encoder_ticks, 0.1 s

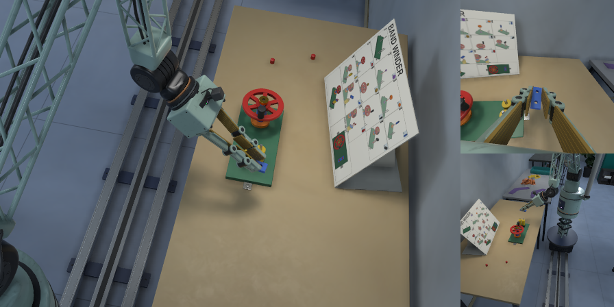R joints -32 41 130 -94 49 -11, 695 121 167, 53 -56 -64, -72 -69 0, 25. Torso joints 157. Base. Camera 194 -571 1331, 31 50 -80, 89 -45 7
1678,2520,3531,974,2608,1925,25,157,0,0,2048

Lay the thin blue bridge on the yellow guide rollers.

1664,2531,3506,954,2601,1908,0,157,0,0,2048
